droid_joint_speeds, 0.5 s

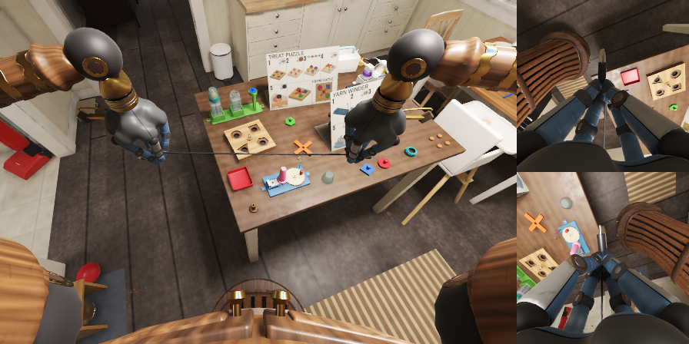R joints 68 97 -87 136 97 -87 -67, 481 -274 436, 0 0 -100, -71 71 0, 0, tips 0 -8 181, 8 0 183, -1 10 183, -10 0 184. L joints 69 89 -83 136 -86 95 112, 482 277 439, 0 0 -100, 70 71 0, 0, tips 0 8 183, 11 -3 184, -2 -7 182, -12 2 182. Torso joints 586. Base. Head 0 57. Camera 107 -6 937, 54 0 -84, 0 -100 0

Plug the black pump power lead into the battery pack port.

[0.00, 0.00, 0.00, -0.01, 0.00, 0.00, -0.01, 1.00, 0.000, 0.000, 0.000, 0.000, 0.000, 0.000, 0.000, 0.000, 0.000, 0.000, 0.000, 0.000, -0.01, 0.00, 0.00, -0.01, 0.00, 0.00, 0.00, 1.00, 0.000, 0.000, 0.000, 0.000, 0.000, 0.000, 0.000, 0.000, 0.000, 0.000, 0.000, 0.000, 0.000, 0.024, 0.148, -0.220, 0.00, 0.00]
